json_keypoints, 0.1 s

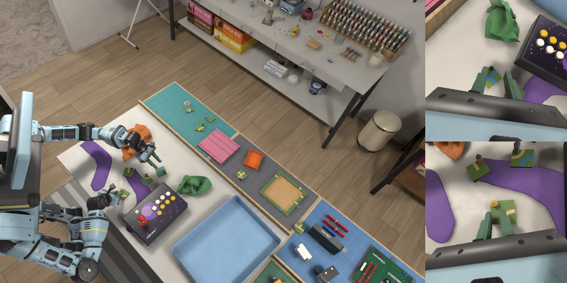R 425 9 33, 40 52 -76, 79 -61 0, 18. L 667 108 102, 50 -42 -76, -64 -76 0, 34. Base. Camera 664 -793 1624, 19 53 -83, 96 -26 5
{"right": {"points": [376.5, -52.9, 124.1, 410.0, 20.5, 33.3, 439.8, -2.5, 33.5]}, "left": {"points": [607.5, 159.2, 192.6, 649.8, 87.7, 101.9, 684.8, 129.2, 101.7]}, "base": [0.0, 0.0, 0.000]}

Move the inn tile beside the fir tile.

{"right": {"points": [376.4, -52.9, 124.1, 406.3, 23.4, 33.4, 443.4, -5.4, 33.6]}, "left": {"points": [607.4, 159.3, 192.5, 649.8, 87.7, 101.9, 684.7, 129.3, 101.6]}, "base": [0.0, -0.1, 0.000]}
